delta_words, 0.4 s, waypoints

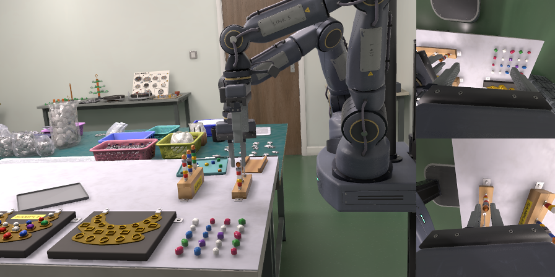R 60 340 1238, 0 100 0, -100 0 5, 19. L 65 218 1069, 0 100 0, -20 0 -98, 110. Base. Camera 1297, -2 21 98, 100 8 0

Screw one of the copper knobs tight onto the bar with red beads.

R up 1 ccw 52 L right 0 tipaway 0 B500500500
